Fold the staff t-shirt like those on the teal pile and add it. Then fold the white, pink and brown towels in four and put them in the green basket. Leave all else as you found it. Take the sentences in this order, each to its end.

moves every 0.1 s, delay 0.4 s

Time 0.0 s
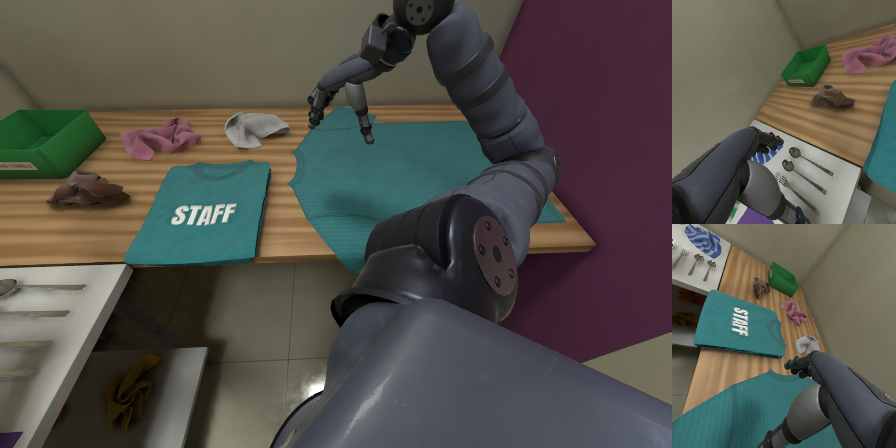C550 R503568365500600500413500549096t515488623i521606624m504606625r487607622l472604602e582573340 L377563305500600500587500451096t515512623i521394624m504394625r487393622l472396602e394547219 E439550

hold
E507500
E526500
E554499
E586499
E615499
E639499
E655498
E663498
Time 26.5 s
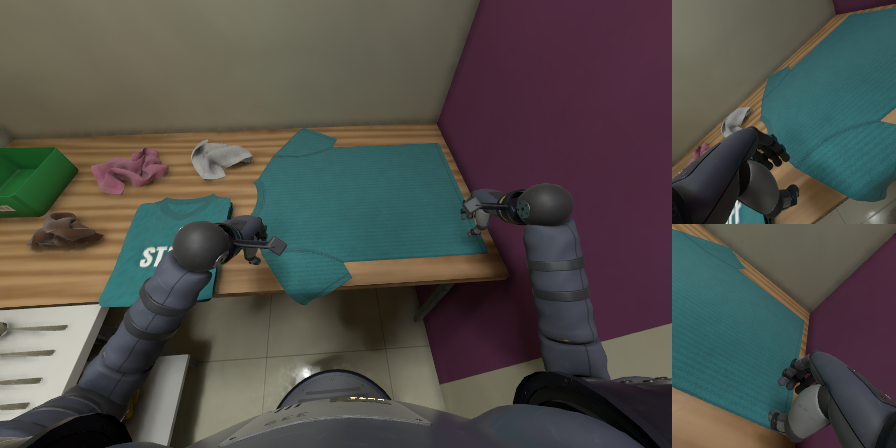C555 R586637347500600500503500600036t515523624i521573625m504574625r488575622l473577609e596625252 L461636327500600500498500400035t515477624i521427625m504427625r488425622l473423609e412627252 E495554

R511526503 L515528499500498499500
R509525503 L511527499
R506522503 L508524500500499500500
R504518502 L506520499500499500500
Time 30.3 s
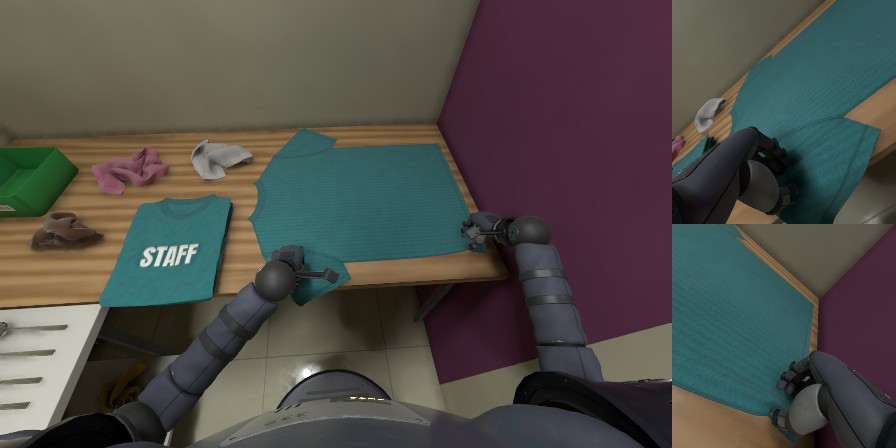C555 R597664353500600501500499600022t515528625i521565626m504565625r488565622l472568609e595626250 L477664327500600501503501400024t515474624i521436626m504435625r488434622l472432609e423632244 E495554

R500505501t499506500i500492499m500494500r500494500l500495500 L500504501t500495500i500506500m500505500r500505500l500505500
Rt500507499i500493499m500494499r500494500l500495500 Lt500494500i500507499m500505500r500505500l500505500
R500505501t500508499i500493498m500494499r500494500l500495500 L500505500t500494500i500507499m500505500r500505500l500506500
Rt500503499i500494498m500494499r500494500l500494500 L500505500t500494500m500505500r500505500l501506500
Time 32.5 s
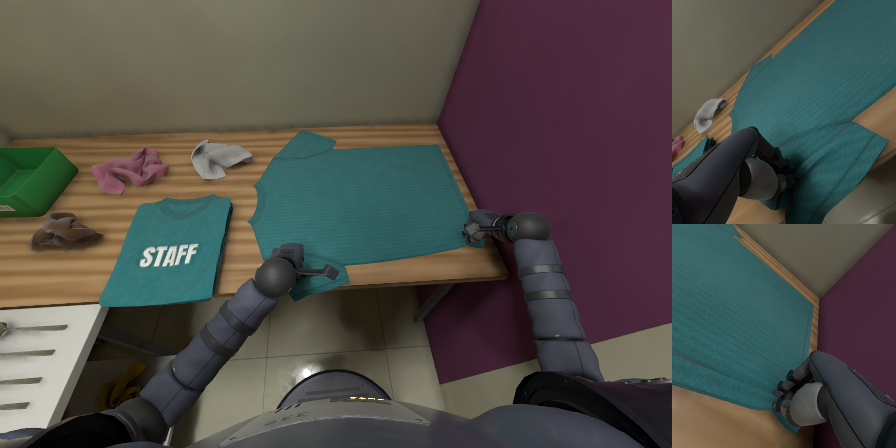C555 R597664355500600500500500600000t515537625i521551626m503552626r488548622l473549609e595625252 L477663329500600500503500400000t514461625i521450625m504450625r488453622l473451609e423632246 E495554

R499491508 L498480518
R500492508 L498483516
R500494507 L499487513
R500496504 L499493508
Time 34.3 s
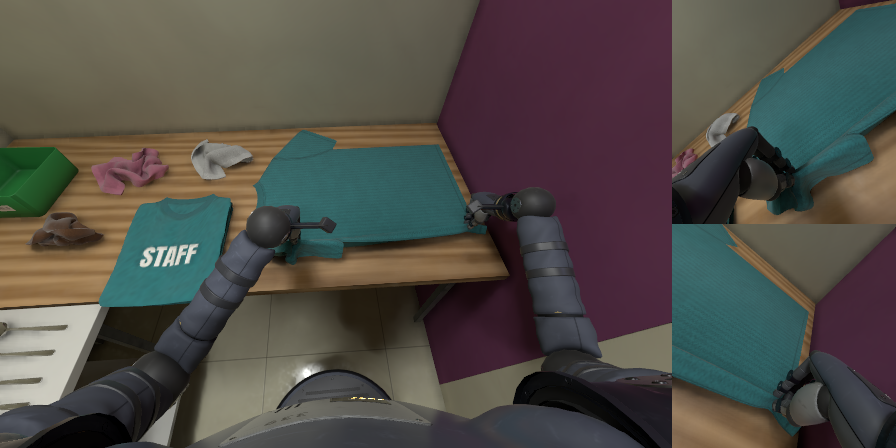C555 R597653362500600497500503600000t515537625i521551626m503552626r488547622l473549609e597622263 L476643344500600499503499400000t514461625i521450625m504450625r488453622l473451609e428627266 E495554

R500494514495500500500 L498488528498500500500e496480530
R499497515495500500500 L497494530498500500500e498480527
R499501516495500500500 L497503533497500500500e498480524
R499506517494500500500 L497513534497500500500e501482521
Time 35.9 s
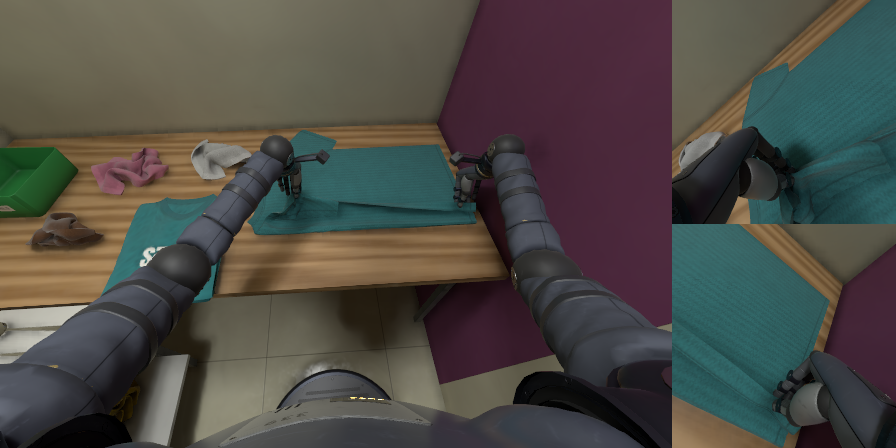C555 R596658383500594465500535594000t515537625i521551626m503552625r488547622l473549609e588604300 L472654389501598482503482402000t514460625i521450625m504450625r488453622l473451609e439602301 E495554

L500507501
L499503500
R500500500500500500500
hold
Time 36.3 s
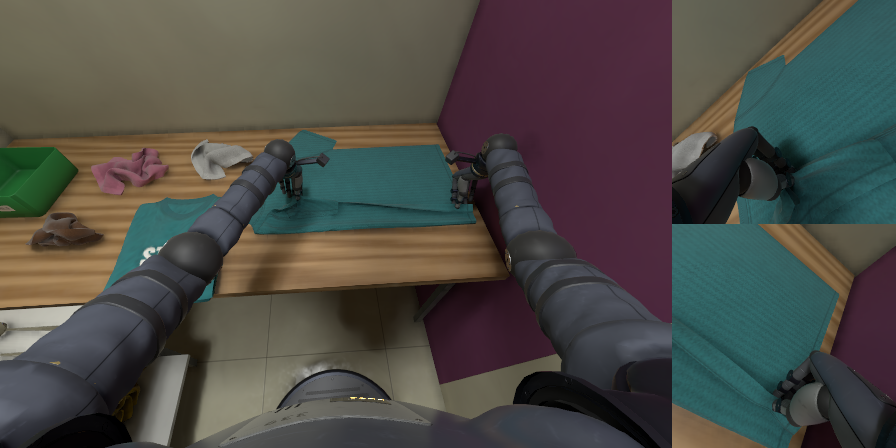C555 R595661385500591459500541591000t515537625i521551626m504552625r488547622l473549609e585599305 L472660392501598479503479402000t514460625i521450625m504450625r488453622l473451609e444598303 E495554

R500501500
hold
hold
hold
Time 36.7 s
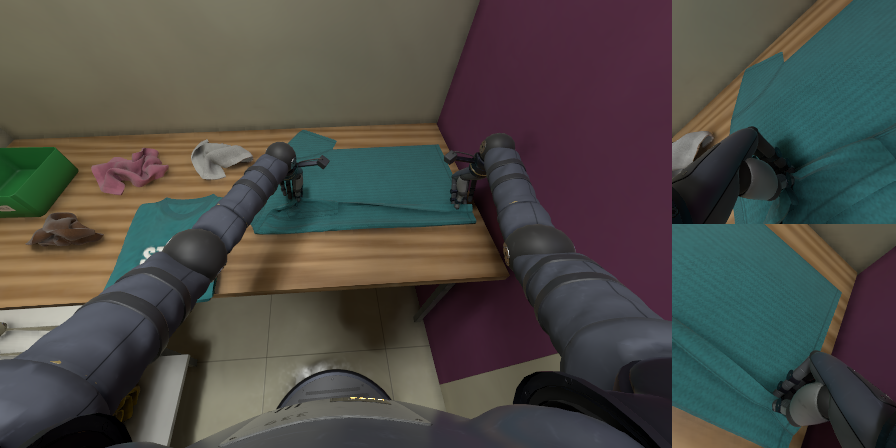C555 R596661385500591458500542591000t515537625i521551626m504552625r488547622l473549609e585598306 L472661392501598480503480402000t514460625i521450625m504450625r488453622l473451609e444598303 E495554

L499500499
hold
L499501500
hold
hold
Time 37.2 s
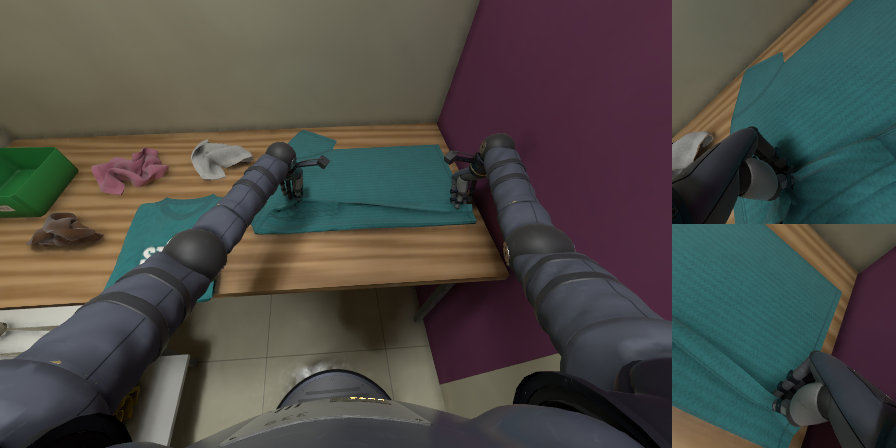C555 R596661385500591458500542591000t515537625i521551626m504552625r488547622l473549609e585598306 L472661392501598480503480402000t514460625i521450625m504450625r488453622l473451609e444598303 E495554

R500500501501500500500t506542477i497477489m501488494l499500500 L500500501t506459477i497523488m501510494r500499500
R499500502503500500500t503528487i499489494m501497497r499507501l498506501 L500500502501500500500t504474487i498511494m500501497r499492501l499494501
R499500502504500500500t501500498i500509500m501512500r499520502l498515501 L500500502502500500500t502501497i500490500m500488500r499484501l498480501
R500500502504500500500t499482500i499522500m501519501r499521500l500525500 L500500502503500500500t501519500i500480500m500476501r499476500l500474500
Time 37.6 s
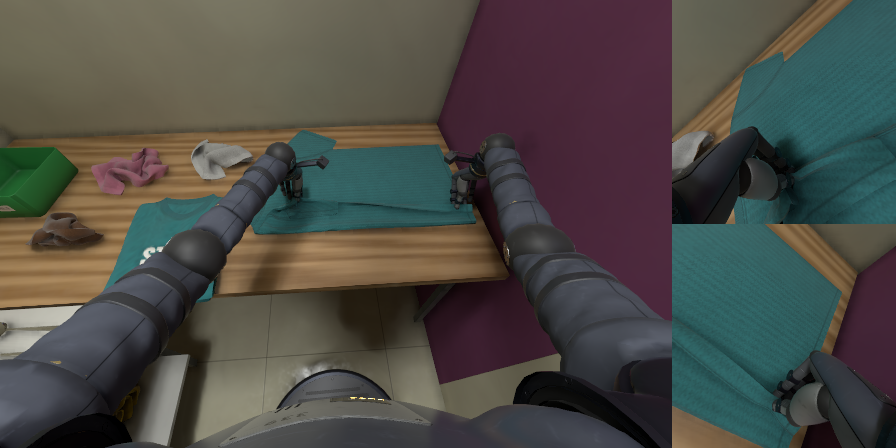C555 R596661385500591458500542591000t515537625i521551626m504552625r488547622l473549609e585599306 L471661392501598480503480402000t514460625i521450625m504450625r488453622l473451609e444598303 E495554

R500499503505500501500t499477500i499522499m501521500r500519499 L500499502503500500500t502524501i501477500m501478501r500482500
R500500503505500501500i499517499m501514500r501510498l501510499 L500500503502500500500t501522501i501482499r501491499
R500500502504500500500t500493500i500506500m501506500r501506499l501505499 L500500503502500500500t500509500i500492500m500496500r501494499l501496499
R500500502504500500500i500501500m500501500 L500499503502500500500t500502500i500499500
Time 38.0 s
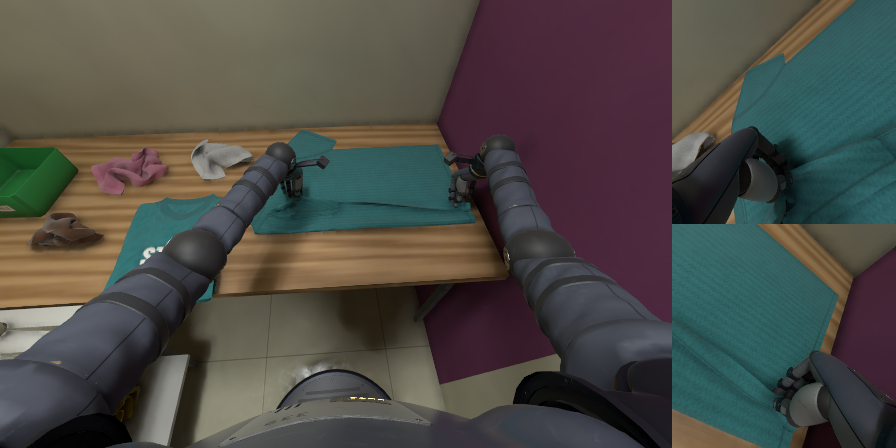C555 R595661386500593463500537593009t516537624i522559626m503562625r486564623l471563610e585601304 L471661393501598482503482402006t515462623i521442625m504439625r487438623l471434611e443599303 E495554

R500500502504500500500i500499500 L499500502502500500500t500499500
R499500503505500500500t500501500 L500500502503500500500
R499500503504500500500 L500500502503500500500
R499500502504500500500 L500500502502500500500
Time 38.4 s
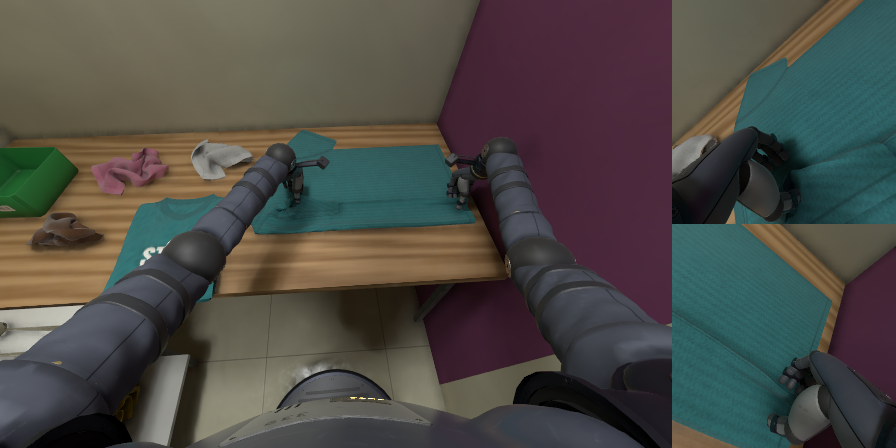C555 R595661387500595468500532595042t515518624i521576625m504575625r487574622l472575609e586603302 L471661394501599485503485401042t515482624i521424625m504425625r487427622l473424609e443599303 E495554

R500500503505500500500 L500500502502500500500
R500501502504500500500 L500500502502500500500
hold
R499500500501500500500
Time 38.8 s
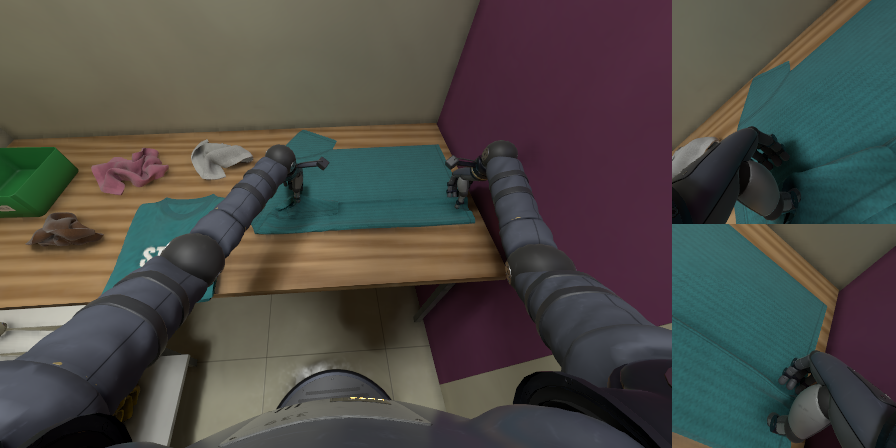C555 R595661389500597475500525597040t515519625i521575625m504575625r487575622l472576609e587605299 L471661396501599489503489401040t515481624i521426625m504425626r487425621l473423609e443600302 E495554

hold
R500500500
R500500501
R500500504502500500500 L500499502501500500500
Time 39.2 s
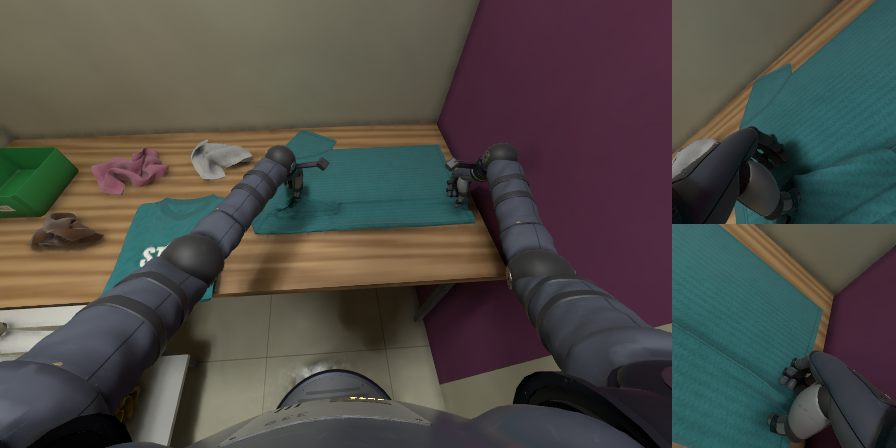C555 R595661390500598479500521598040t515519625i521575625m504575625r487575622l472576609e587607298 L471660396501600491503491400040t515481624i521426625m504425626r487425621l473423609e442600302 E495554

R499500507504500500500 L500498504503500501500
R499499510506500500500 L500495505504500501500
R498497512507500500500 L499493505504500500500
R498495513508500500500 L498489505505500500500
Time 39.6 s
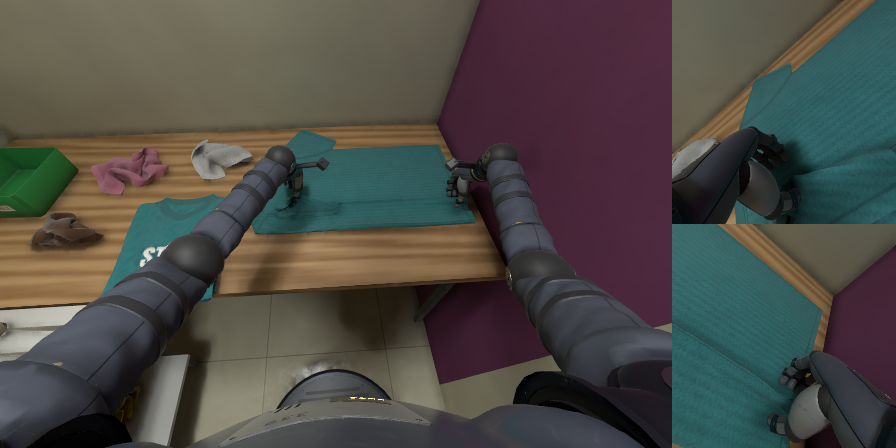C555 R595661390500598480500520598040t515519625i521575625m504575625r487575622l472576609e587607298 L471660397501600491503491400040t515481624i521426625m504425626r487425621l473423609e442600302 E495554

R498493513509500500500 L498487503505500500500
R497488512507500500500 L497484501
R497482510504500500500 L497482500501500500500
R496475509503500500500 L496480500
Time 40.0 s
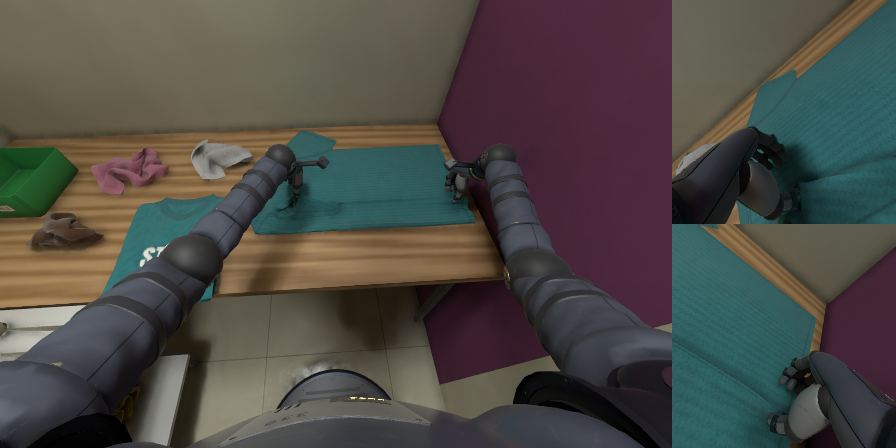C555 R594660396500599490500510599040t515519625i521575625m504575625r487575622l472576609e586607298 L471657399500600497503498400040t515481624i521426625m504425626r487425621l473423609e441601301 E495554

R496472507503500499500 L495479500
R496473505 L495480500
R497477504501500500500 L497484499
R499486502 L498491499
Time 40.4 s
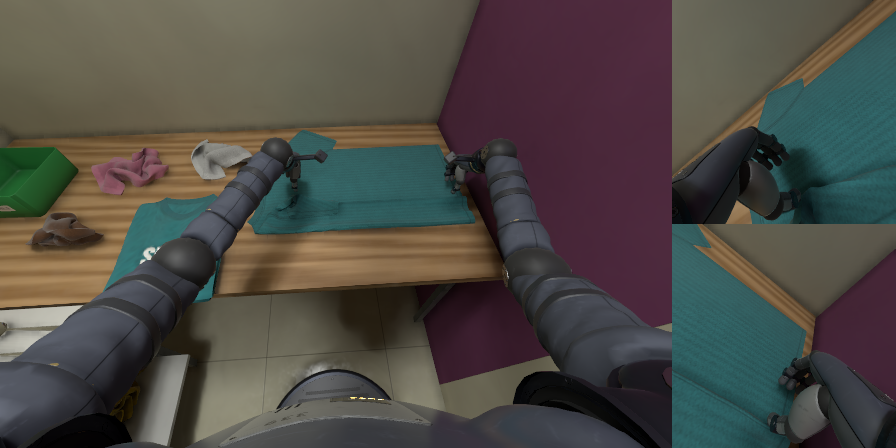C555 R593652401500600498500502600040t515519625i521575625m504575625r487575622l472576609e586606299 L470649399500600500503500400040t515481624i521426625m504425626r487425621l473423609e438601301 E495554

hold
R500501500
hold
B501500500
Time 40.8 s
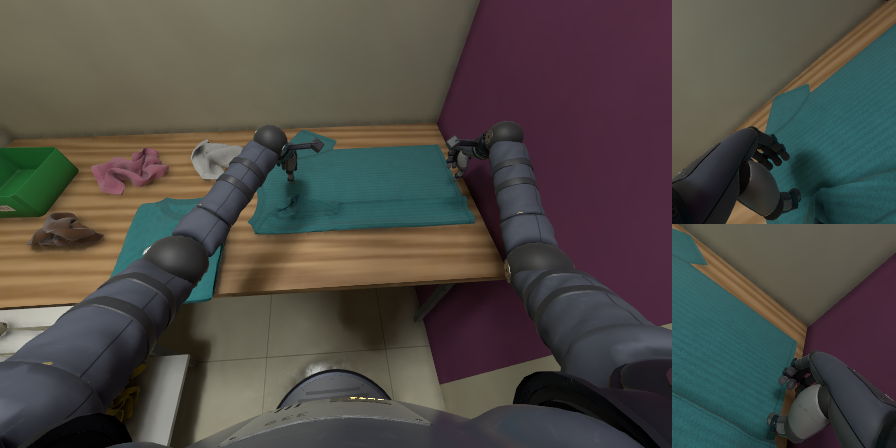C555 R592642403500600500500500600040t515519625i521575625m504575625r487575622l472576609e586604300 L468642399500600500503500400040t515481624i521426625m504425626r487425621l473423609e436600302 E495554

B507500500
B519500500
B533500501
B545500501
B554500501
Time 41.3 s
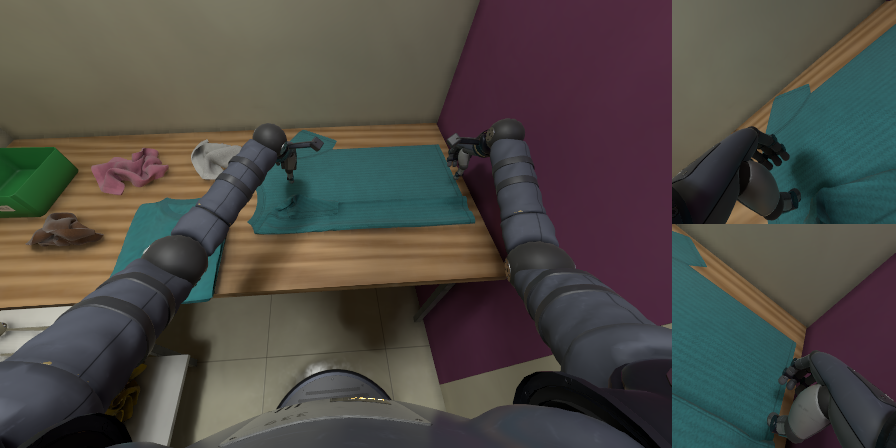C555 R592642403500600500500500600040t515519625i521575625m504575625r487575622l472576609e586604301 L468642399500600500503500400040t515481624i521426625m504425626r487425621l473423609e436600302 E495554

B558500501
B559500501
B555500501
B549500501
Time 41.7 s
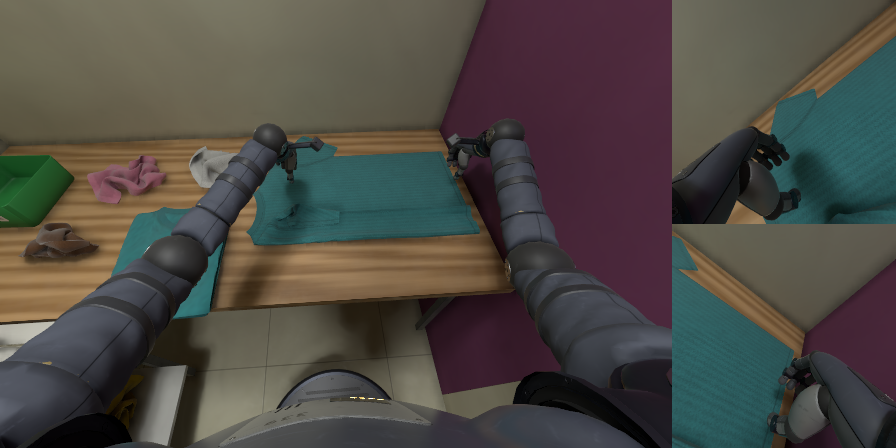C555 R592642403500600500500500600040t515519625i521575625m504575625r487575622l472576609e586604304 L468642399500600500503500400040t515481624i521426625m504425626r487425621l473423609e435600305 E495554

L500500499 B539500500
B527500500
B512500500
hold
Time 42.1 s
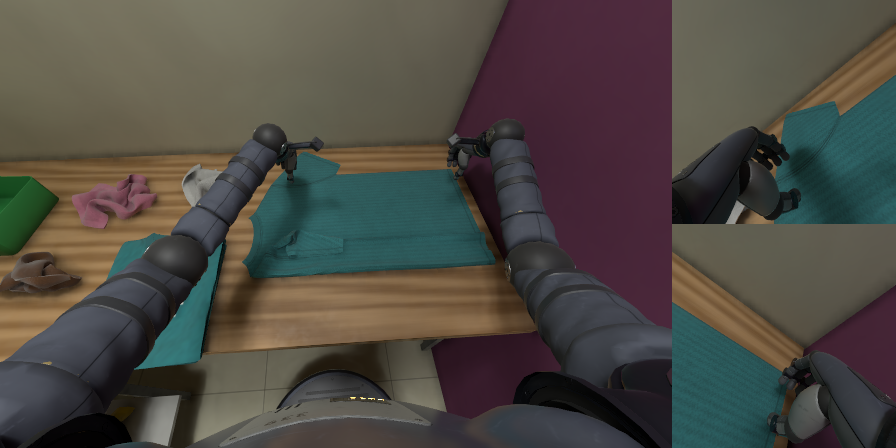C555 R592643403500600499500501600040t515519625i521575625m504575625r487575622l472576609e586604302 L468643399500600500503500400040t515481624i521426625m504425626r487425621l473423609e435600303 E495554

hold
hold
hold
hold
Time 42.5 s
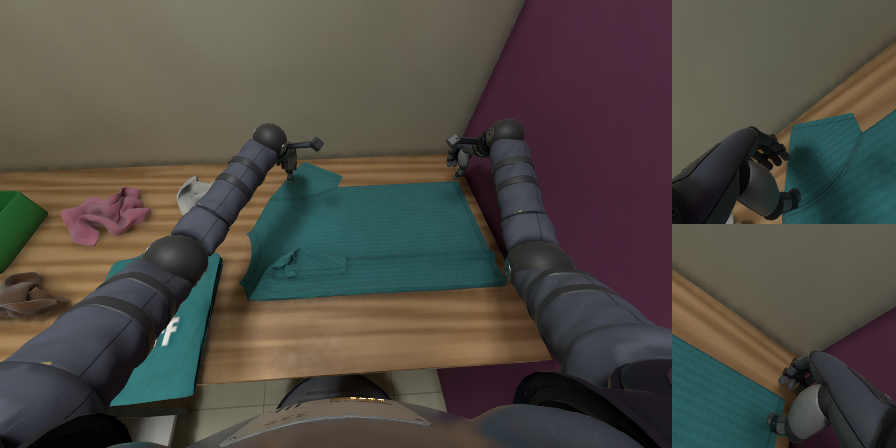C555 R592643402500600499500501600040t515519625i521575625m504575625r487575622l472576609e586604299 L468643399500600500503500400040t515481624i521426625m504425626r487425621l473423609e436600300 E495554

hold
hold
hold
hold
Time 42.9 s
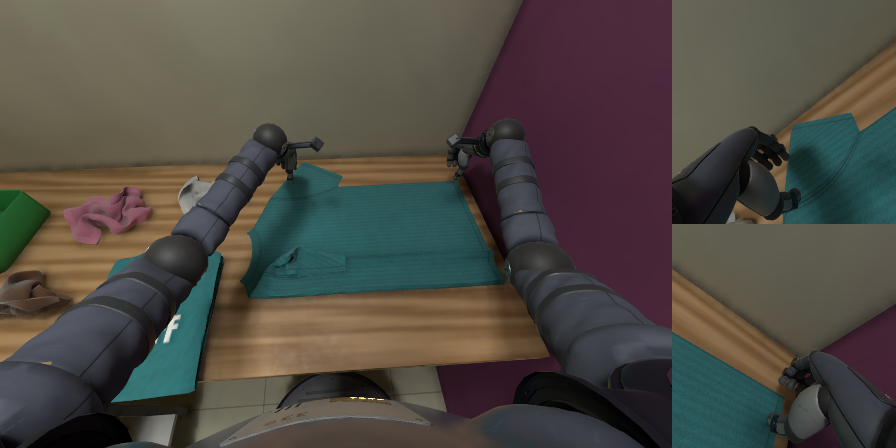C555 R592643403500600500500500600040t515519625i521575625m504575625r487575622l472576609e586604300 L468643399500600500503500400040t515481624i521426625m504425626r487425621l473423609e436600301 E495554

hold
R497501502 L497501500 B500500499
R495500502500499500500 L495500499500499500500 B500500496
R493500503 L493500498 B500500491
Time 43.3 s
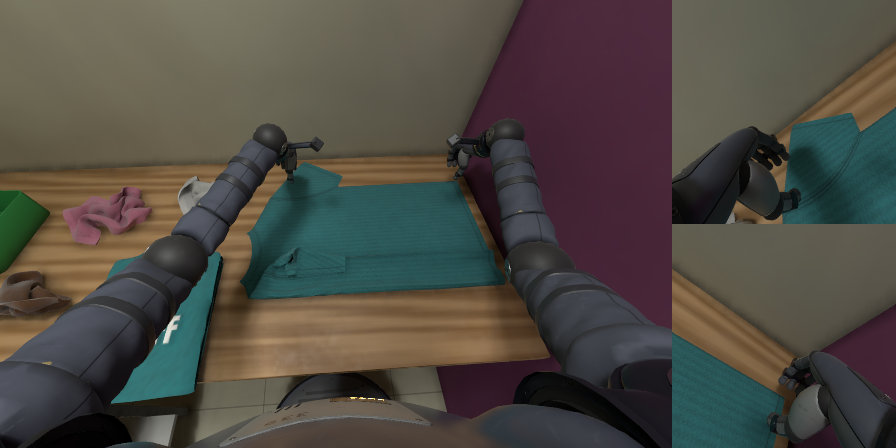C555 R592642403500600500500500600040t515519625i521575625m504575625r487575622l472576609e586604301 L468642400500600500503500400040t515481624i521426625m504425626r487425621l473423609e436600302 E495554

R492500503500499500500 L493500498500499500500 B500500487
R490501504500498500500 L491501498500498500500 B500500484
R487501506500498500500 L488501497500498500500 B500500482
R484500508500498500500 L484500496500498500500 B500500480
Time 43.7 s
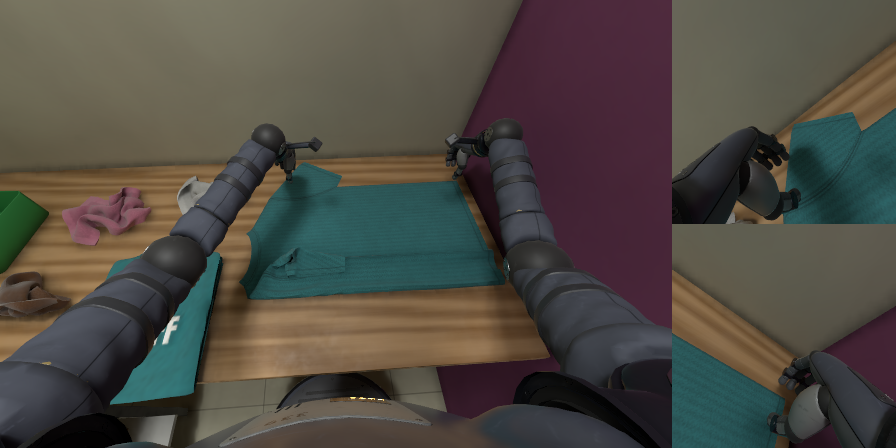C555 R591643403500600500500500600040t515519625i521575625m504575625r487575622l472576609e586604301 L467643399500600500504500400040t515481624i521426625m504425626r487425621l473423609e435600301 E495554

R480500508500497500500 L481500495500497500500 B500500479
R478500509500496500500 L479501494500496500500 B500500478
R476500510500496500500 L478501494500496500500 B500500478
R476500510500496500500 L477500494500496500500 B500500479
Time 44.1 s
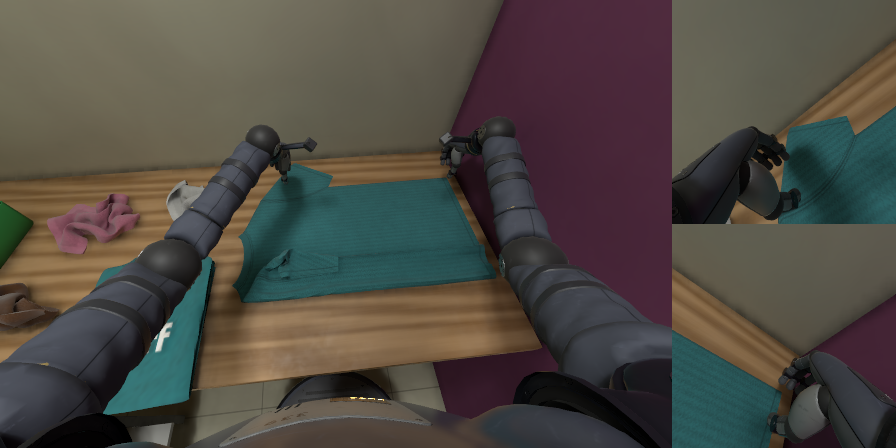C555 R586643406500600499497501600040t515519625i521575625m504575625r487575622l472576609e583602303 L462643398500600500506500400040t515481624i521426625m504425626r487425621l473423609e431602300 E495554

R474500509501496500500 L477501493500496500500 B500500481
R475500509501497500500 L477500493500496500500 B500500483
R476500508500497500500 L479500493500497500500 B500500485
R479500507500497500500 L481501494500497500500 B500500488
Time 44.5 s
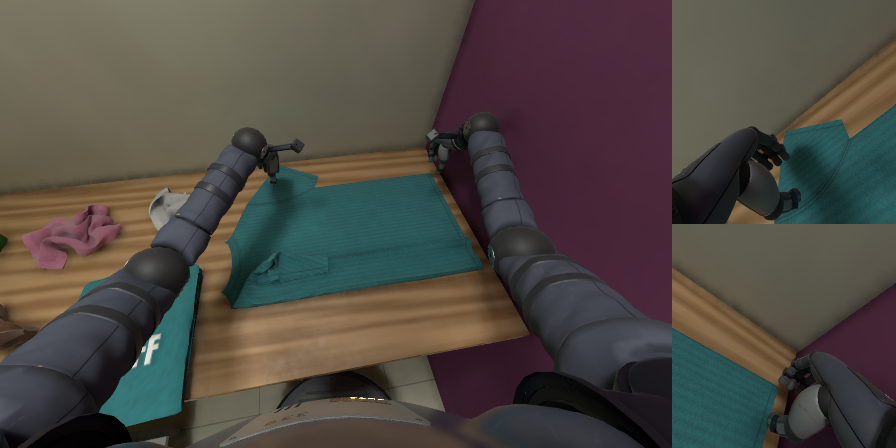C555 R576642410500600499491501600040t515519625i521575625m504575625r487575622l472576609e578600307 L453643396500600500512500401040t515481624i521426625m504425626r487425621l473423609e426604297 E495554

R482501506500497500500 L484501494500497500500 B500500492
R485501504500497500500 L486500495 B500500496
R487500503 L489500496499499500500
R490500502500499500500 L491501496499498500500
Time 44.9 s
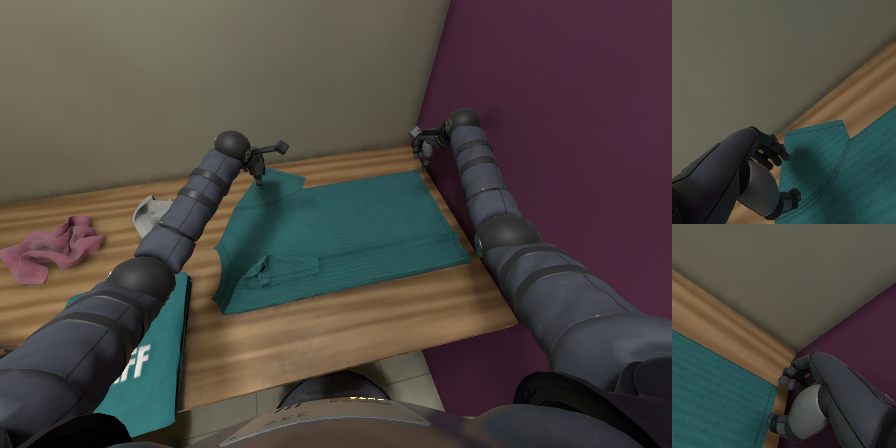C555 R566642414500600500486500599040t515519625i521575625m504575625r487575622l472576609e572597311 L444643393500600501517501401040t515481624i521426625m504425626r487425621l473423609e420606293 E495554

R493500502 L494501497
R495500502 L497500499
L499500500
hold
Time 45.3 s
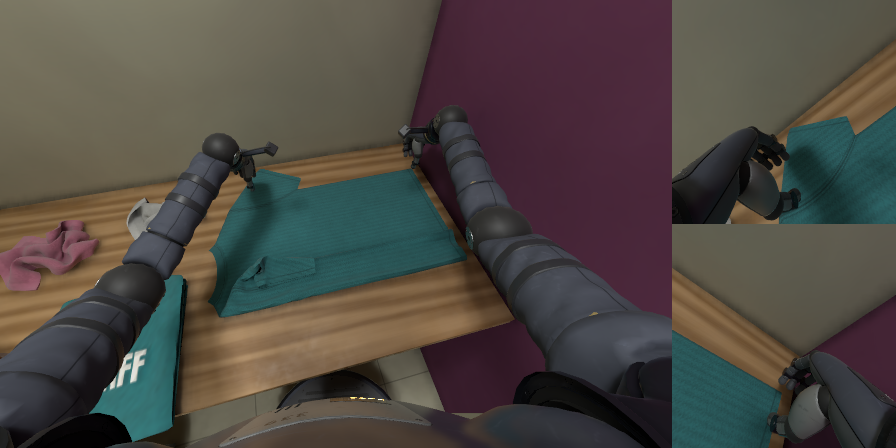C555 R560643415500600499483501599040t515519625i521575625m504575625r487575622l472576609e568595313 L438642391500600500520500402040t515481624i521426625m504425626r487425621l473423609e417606291 E495554

R501501499
hold
hold
hold
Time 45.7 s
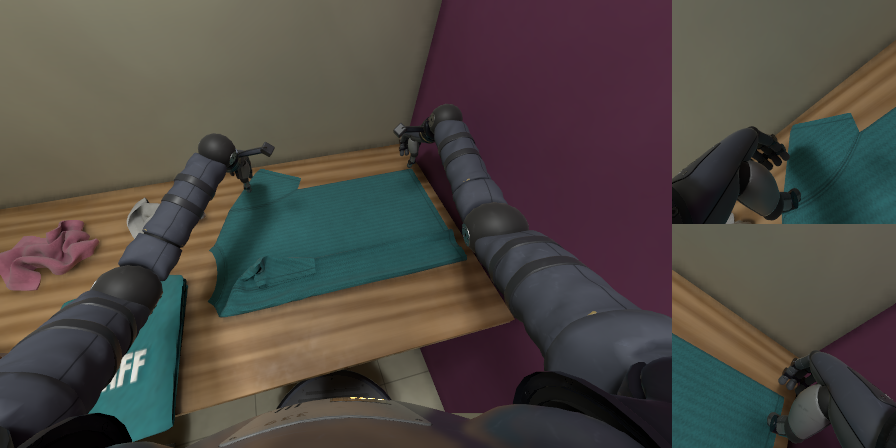C555 R558642416500600499483501598040t515519625i521575625m504575625r487575622l472576609e567594314 L437643390500600500521500402040t515481624i521426625m504425626r487425621l473423609e417606291 E495554

R500503500 L500503500
R500509500e500509500 L500509500e500509500
R500518500e500518500 L500518500e500518500
R500524500e500523500 L500524500e500523500
R500525500e500522500 L500525500e500522500
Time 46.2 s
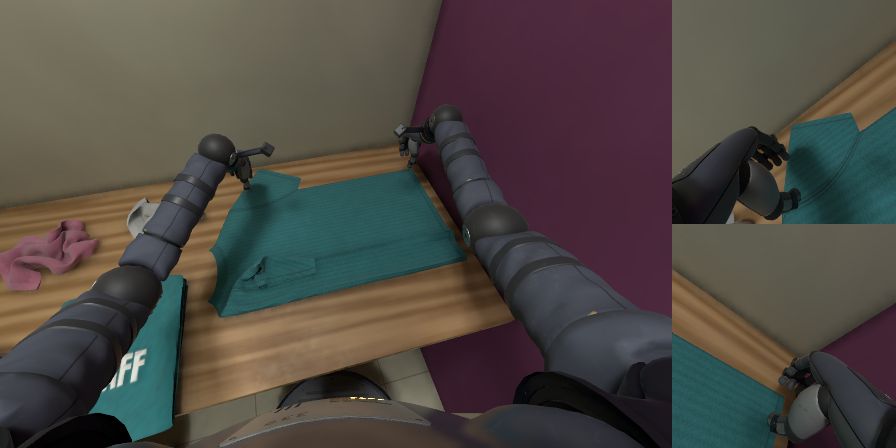C555 R558643416500600499483501599040t515519625i521575625m504575625r487575622l472576609e567594313 L437643390500600500521500402040t515481624i521426625m504425626r487425621l473423609e417606291 E495554

R500523500e500521500 L500523500e500521500
R500517499e500520500 L500516499e500520501
Re500512500 L500508500e500511501
R500501500 L500502500
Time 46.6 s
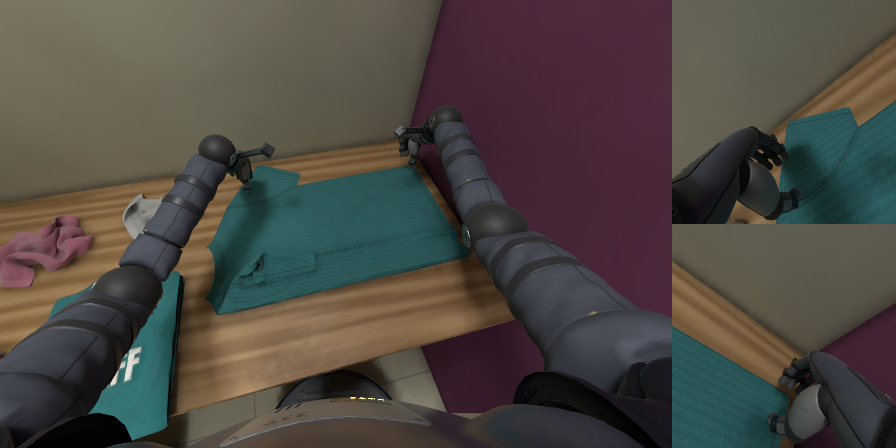C555 R558643416500600499483501599040t515519625i521575625m504575625r487575622l472576609e567596313 L437644390500600500521500402040t515481624i521426625m504425626r487425621l473423609e417608290 E495554

hold
hold
hold
R500502502500501500500t500504500i500497500m500497500r500497500l500496500 L501501509500501500500t500497500i500503500m500504500r500503500l500503500
